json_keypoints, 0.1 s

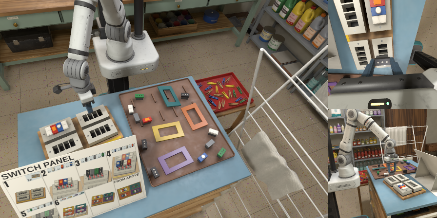R 439 -231 985, 0 0 -100, -99 -16 0, 44. Base. Camera 1052 -190 1779, -51 28 -81, 35 93 10
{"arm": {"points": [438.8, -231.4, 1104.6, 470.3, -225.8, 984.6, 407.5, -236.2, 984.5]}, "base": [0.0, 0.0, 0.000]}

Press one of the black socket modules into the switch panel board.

{"arm": {"points": [440.9, -254.6, 1093.3, 467.0, -249.7, 973.1, 413.2, -259.5, 973.5]}, "base": [-0.2, 0.0, 0.000]}
